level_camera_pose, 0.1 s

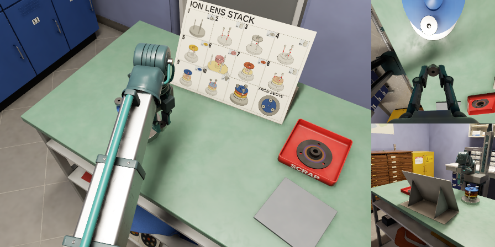R -88 707 564, 0 100 0, 68 0 73, 25. Camera 845, -2 78 62, 100 3 0
R478677391500600500568500573025

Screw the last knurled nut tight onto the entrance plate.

R475667397500600500523500597000
